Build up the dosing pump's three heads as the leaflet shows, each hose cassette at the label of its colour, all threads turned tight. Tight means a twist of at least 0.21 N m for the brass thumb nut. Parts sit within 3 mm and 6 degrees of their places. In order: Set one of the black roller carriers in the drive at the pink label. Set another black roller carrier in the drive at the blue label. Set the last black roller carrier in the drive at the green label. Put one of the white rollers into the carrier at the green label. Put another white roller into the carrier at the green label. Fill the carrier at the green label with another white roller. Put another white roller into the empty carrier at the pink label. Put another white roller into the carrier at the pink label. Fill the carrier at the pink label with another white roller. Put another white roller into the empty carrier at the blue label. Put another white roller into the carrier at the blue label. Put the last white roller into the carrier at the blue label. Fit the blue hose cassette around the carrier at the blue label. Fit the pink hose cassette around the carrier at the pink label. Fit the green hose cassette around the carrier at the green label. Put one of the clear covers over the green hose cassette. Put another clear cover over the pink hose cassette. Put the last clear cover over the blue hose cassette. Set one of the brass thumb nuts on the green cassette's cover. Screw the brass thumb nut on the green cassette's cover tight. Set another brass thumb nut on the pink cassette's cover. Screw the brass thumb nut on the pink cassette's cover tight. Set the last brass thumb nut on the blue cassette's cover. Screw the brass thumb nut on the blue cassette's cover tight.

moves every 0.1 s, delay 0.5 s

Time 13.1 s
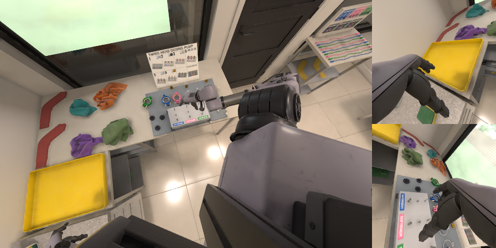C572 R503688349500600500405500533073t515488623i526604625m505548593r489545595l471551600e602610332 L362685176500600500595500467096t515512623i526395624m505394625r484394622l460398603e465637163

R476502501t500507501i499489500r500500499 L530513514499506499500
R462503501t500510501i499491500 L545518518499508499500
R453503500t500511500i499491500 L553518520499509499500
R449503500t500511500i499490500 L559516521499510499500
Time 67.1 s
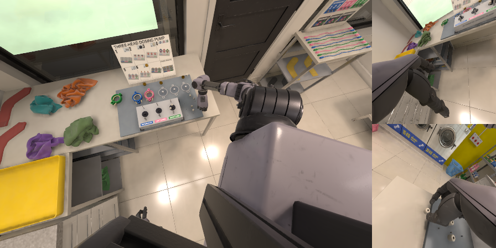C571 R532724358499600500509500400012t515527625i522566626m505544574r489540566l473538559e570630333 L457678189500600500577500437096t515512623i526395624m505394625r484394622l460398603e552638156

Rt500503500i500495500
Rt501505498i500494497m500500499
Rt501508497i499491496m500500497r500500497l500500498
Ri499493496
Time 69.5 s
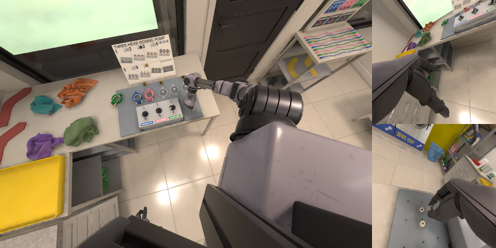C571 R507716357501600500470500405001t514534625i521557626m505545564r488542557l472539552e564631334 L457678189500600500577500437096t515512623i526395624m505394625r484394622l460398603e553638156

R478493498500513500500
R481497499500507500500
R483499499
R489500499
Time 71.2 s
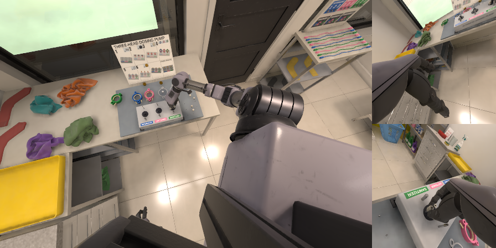C571 R475707354498600499429498430001t514534625i521557626m505545564r488542557l472539552e555636331 L457678189500600500577500437096t515512623i526395624m505394625r484394622l460398603e552638156

Rt500499500
Rt500499500i500501500
Rt500497500i500503500
Rt501495500i501506500m500499503r500499503l500499502
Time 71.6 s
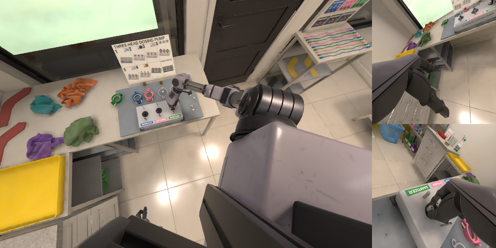C571 R475710355497600498429497430002t514534625i521557626m505545564r488542557l472539552e553637330 L457678189500600500577500437096t515512623i526395624m505394625r484394622l460398603e552638156

Rm500499505r500499505l500499504
Rm500500506r500499506l500499505
Rt500500499m500500506r500499505l500499504
R501499500l500499503
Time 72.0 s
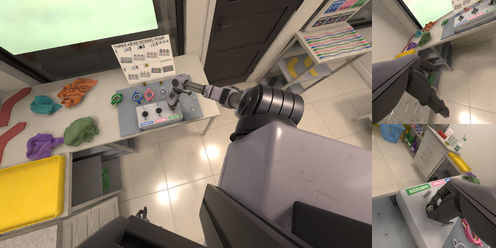C571 R475711355497600498429497429004t514532625i521559626m505545564r488542557l472539552e553637330 L457678189500600500577500437096t515512623i526395624m505394625r484394622l460398603e552638156

R503491500m500500503r500500502
R508485501t500499500i500501499r500500501l500500501
R523491502m500500501
R539503502500500499500
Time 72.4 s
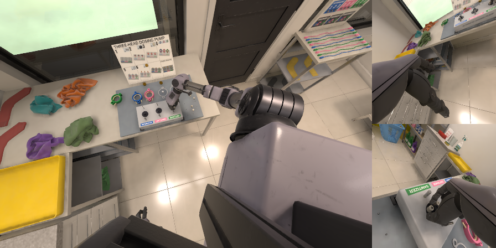C571 R475711355497600499429497429011t515528625i522564626m505544569r489541562l473538556e553637330 L457678189500600500577500437096t515512623i526395624m505394625r484394622l460398603e552638156

R549514501t500499500
R552520502500500499500
R553524502501500499500
R550525502501500499500
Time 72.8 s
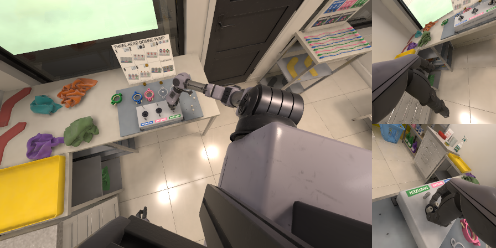C571 R477708355497600499429497430011t515528624i522565626m505544574r489540566l473537559e556636331 L457678189500600500577500437096t515512623i526395624m505394625r484394622l460398603e552638156

R536523501
R522520501
R510512501
R503504500
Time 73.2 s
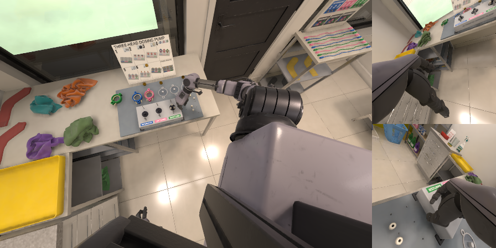C571 R495712355499600499429498430013t515527624i522566625m505544574r489540566l473537559e571629335 L457678189500600500577500437096t515512623i526395624m505394625r484394622l460398603e552638156

hold
hold
hold
R499505501
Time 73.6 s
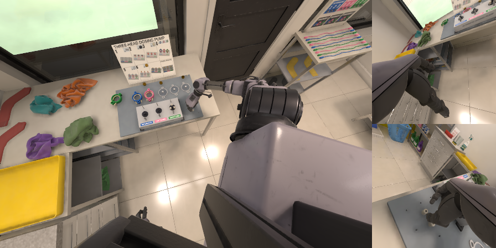C571 R511722356499600500429499430013t515527624i522566625m505544574r489540566l473537559e577626334 L457678189500600500577500437096t515512623i526395624m505394625r484394622l460398603e552638156

R499510501t500501500
R499510500t500504500i500497500
R500507500
R500504501t500504500i500497500
Rt500504500i500497500
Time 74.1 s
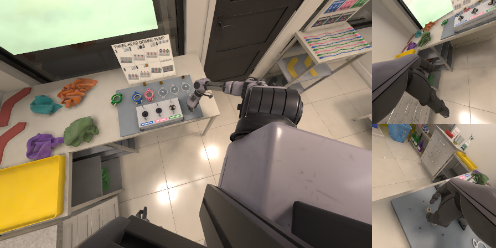C571 R512723356499600500429500429013t515527624i522566625m505544574r489540566l473537559e577627334 L457678189500600500577500437096t515512623i526395624m505394625r484394622l460398603e552638156

R500500500i500497500
Rt500503500i500497500
Rt500503500i500497500
Rt500504500i500496500
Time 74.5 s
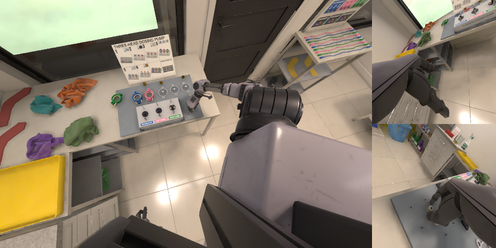C571 R512726356499600500429499430009t515530624i522563625m505544574r489540566l473537559e574630332 L457678189500600500577500437096t515512623i526395624m505394625r484394622l460398603e552638156

Rt500502499i500498499
Rt501506498i500494498m500500497r500500498l500500498
Rr500500497
Rt501507498i500494498m500500497r500500497l500500497
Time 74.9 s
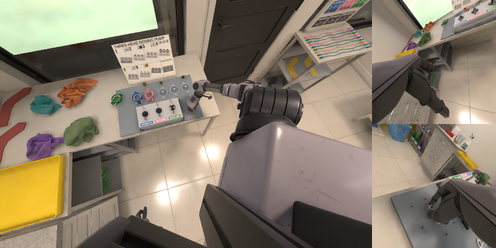C571 R512727356499600500429500430004t515534624i522560625m505544574r489540566l473537559e573630332 L457678189500600500577500437096t515512623i526395624m505394625r484394622l460398603e552638156

R499498500m500500497r500500497
R498487500m500500497r500500497l500500498
R495476500m500500497r500500497l500500498
R484468498
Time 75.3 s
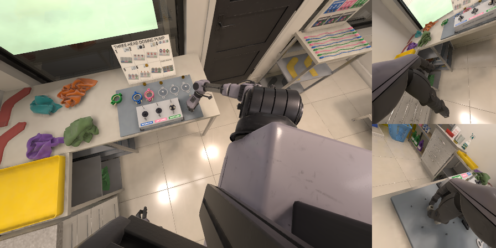C571 R512727356500600500429500430001t515535624i521559625m505544572r489540565l473537558e573630332 L457678189500600500577500437096t515512623i526395624m505394625r484394622l460398603e552638156

R471466496m500500497r500501498l500501498
R460471494
R455477493
R451483493500500500500m500501499r500501499l500501499
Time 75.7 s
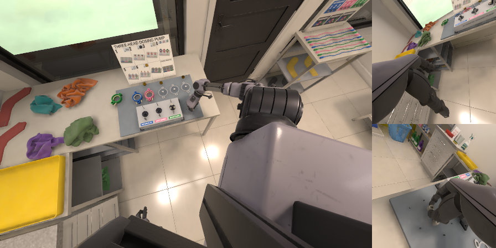C571 R511723356500600500429500430001t515535624i521559625m505544569r489540560l473537555e575629333 L457678189500600500577500437096t515512623i526395624m505394625r484394622l460398603e552638156

R450486493
R450489493
R449490493
R449491493
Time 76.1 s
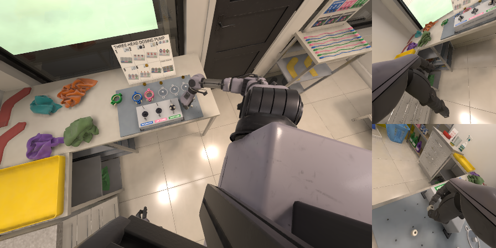C571 R499711355500600500429500429001t515535624i521559625m505544565r488541558l473538553e576625336 L457678189500600500577500437096t515512623i526395624m505394625r484394622l460398603e552638156

R449492493
R450496493
R454501493
R467507495
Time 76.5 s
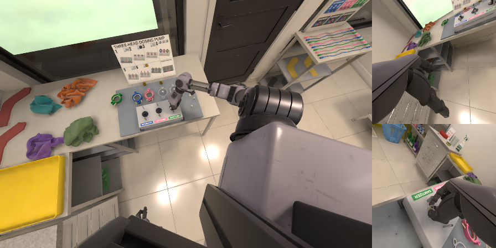C571 R478705352500600500429500429001t515535624i521559625m505545565r488542557l472539552e562634332 L457678189500600499577500437096t515512623i526395624m505394625r484394622l460398603e553638156

R483512497
R495510499
hold
hold
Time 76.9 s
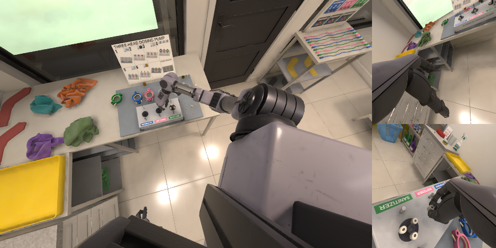C571 R457703349500600500429500429001t515535624i521559625m505545565r488542557l472539552e541640325 L457678189500600499577500437096t515512623i526395624m505394625r484394622l460398603e553638156

hold
hold
R500501501499500501500
R500502502
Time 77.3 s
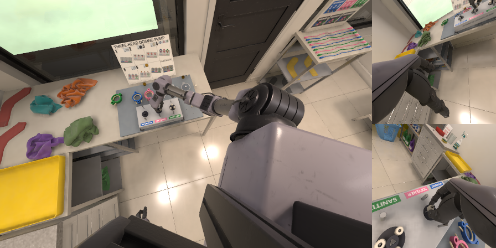C571 R450706348500600500429500429001t515535624i521559625m505545565r488542557l472539552e529641321 L457678189500600500577500437096t515512623i526395624m505394625r484394622l460398603e553638156

R500502502498500502500
R500503501498500502500
R500507501
R500511500t501504499i499495499
R500510499t501501500i500498500
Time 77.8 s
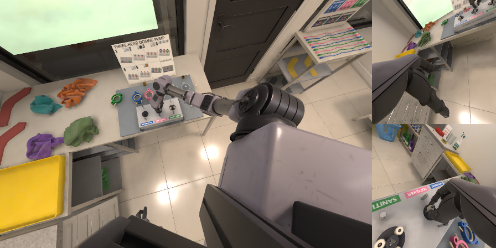C571 R450707348499600499429499429001t515535624i521559625m505545565r488542557l472539552e529641321 L457678189500600500577500437096t515512623i526395624m505394625r484394622l460398603e552638156

R500508500t500499500i500500499
Ri500501500
Rt500499500i500501500
R500500500i500501500
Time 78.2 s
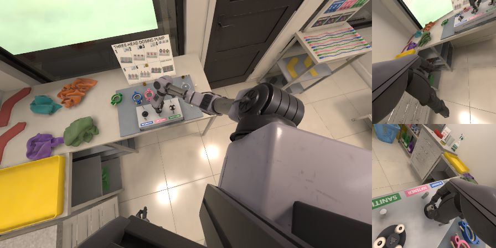C571 R450709348497600497429496429001t515535624i521559625m505545565r488542557l472539552e528640322 L457678189500600500577500437096t515512623i526395624m505394625r484394622l460398603e552638156

Rt500497500i500503500
hold
Rt500497500m500499503r500499503l500499502
Rt500497500i500501500m500499505r500499505l500499504
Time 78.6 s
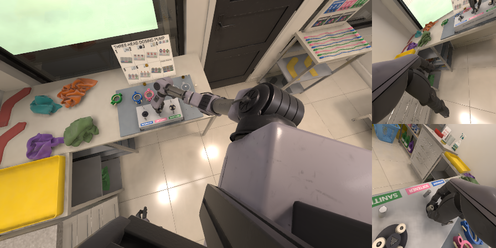C571 R450711348497600497429496429004t515534624i522560625m505545565r488542557l472539552e527640322 L457678189500600500577500437096t515512623i526395624m505394625r484394622l460398603e552638156

Ri500501500m500499507r500499506l500499505
R501498500m500500506r500499505l500499504
R503488501i500501500m500500504l500500503
R507478502t500498500i500502500r500500502l500500502
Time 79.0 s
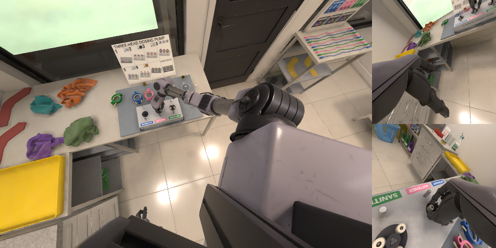C571 R450712348497600497429496429008t515531624i522563626m505545565r488542557l473539552e527640322 L457678189500600500577500437096t515512623i526395624m505394625r484394622l460398603e552638156

R519479506500501500500r500500501
R531486509500504500500
R535494510500509499500
R533499509499514499500
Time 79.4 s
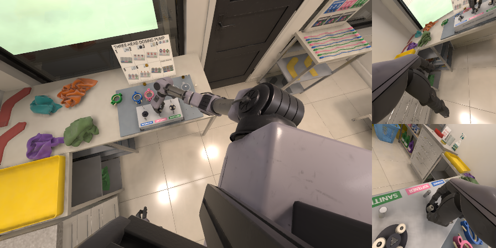C571 R450711348497600497429496429010t515529624i522564626m505544573r489540565l473538558e527640322 L457678189500600500577500437096t515512623i526395624m505394625r484394622l460398603e552638156

R535503509499518499500
R543506512500519499500
R549508514501519499500
R550509514501518499500
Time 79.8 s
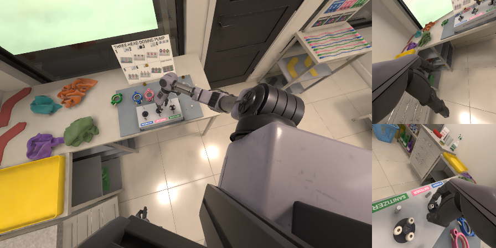C571 R459703351497600498426497432013t514527624i522566626m505544574r489540566l473538559e539640326 L457678189500600500577500437096t515512623i526395624m505394625r484394622l460398603e552638156

R548510513500518500500
R544511512500519500500
R537512511500519499500
R531513509501517499500
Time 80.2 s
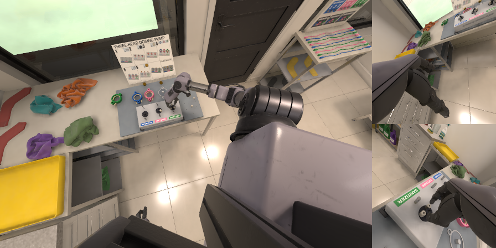C571 R476705356499600499412498453013t514527624i522566626m505544574r489540566l473538559e560636330 L457678189500600500577500437096t515512623i526395624m505394625r484394622l460398603e552638156

R532520509501511499500
R533526509501504500500
R524528507
R512525504500500500500
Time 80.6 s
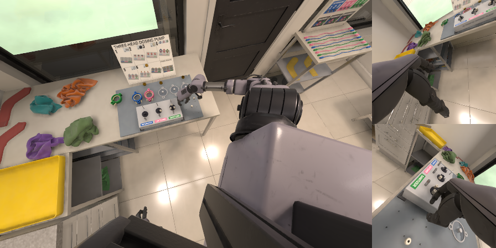C571 R495709361499600499402499478013t514527624i522566626m505544574r489540566l473538559e580624335 L457678189500600500577500437096t515512623i526395624m505394625r484394622l460398603e552638156

R503516501
hold
hold
hold
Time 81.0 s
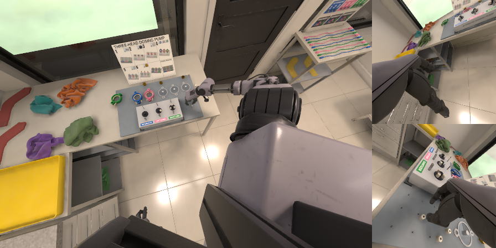C571 R508718365500600500400500492013t514527624i522566626m505544574r489540566l473538559e586621333 L457678189500600500577500437096t515512623i526395624m505394625r484394622l460398603e552638156

hold
R500505501
R500509501t501502500i500498500
R500510500t501505500i500495500
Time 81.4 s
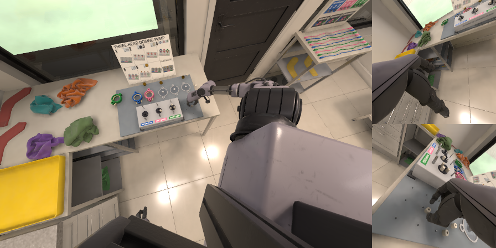C571 R510723365500600500400500491013t514527624i522566626m505544574r489540566l473538559e584624331 L457678189500600500577500437096t515512623i526395624m505394625r484394622l460398603e552638156

R499507500
R500504500t500504500i500495500
Rt500503500i500495500
Rt500503500i500495500
Rt500504500
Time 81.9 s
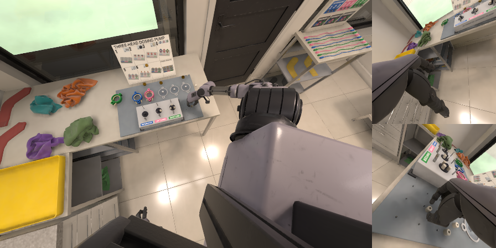C571 R510725365500600500400500492011t515528624i522565626m505544574r489540566l473538559e583626330 L457678189500600500577500437096t515512623i526395624m505394625r484394622l460398603e552638156

Rt500503499i500496498
Rt500506498i499493497m500500497r500500497l500500497
Rt501506498
Rt501508498i499493498m500500497r500500497
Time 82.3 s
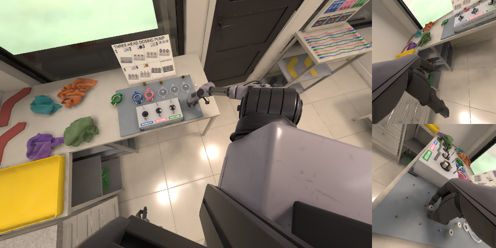C571 R510727365500600500400500491004t515533624i521559626m505544574r489540566l473538559e582627329 L457678189500600500577500437096t515512623i526395624m505394625r484394622l460398603e552638156

Rm500500497r500500497l500500498
Rm500500497l500500498
R500498500m500500497r500500497l500500498
R498487500t502506498m500500497r500501497l500501498
